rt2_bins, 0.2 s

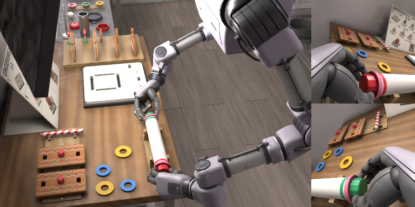R 207 -180 916, -7 87 -49, 97 -6 -25, 31, tips 15 24 124, 23 70 125, 5 70 125, -12 42 56, -28 39 52. L 224 103 916, -5 -86 -51, -100 8 -3, 31, tips 15 -24 124, 23 -70 125, 5 -69 125, -12 -42 57, -28 -40 51. Base. Camera 459 1032 1926, -17 -77 -61, -98 22 0

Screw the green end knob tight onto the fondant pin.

0 129 128 128 131 178 128 211 128 128 128 128 128 128 128 128 128 128 129 127 128 129 127 127 128 127 124 79 128 212 128 128 128 128 128 128 128 128 128 128 128 128 128 128 128 128 128 128
